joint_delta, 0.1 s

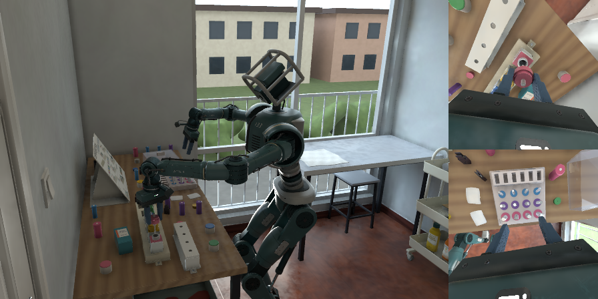R joints 73 69 -67 118 -105 90 26, 444 -317 200, 26 -4 -96, 33 -94 13, 62. L joints 87 48 -88 64 89 -89 142, 566 382 166, 0 -1 -100, 81 59 -1, 38. Torso joints 372. Base. Camera 431 1626 853, -9 -94 -32, -100 10 1

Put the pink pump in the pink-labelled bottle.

L486502500503496513502485 B500500500
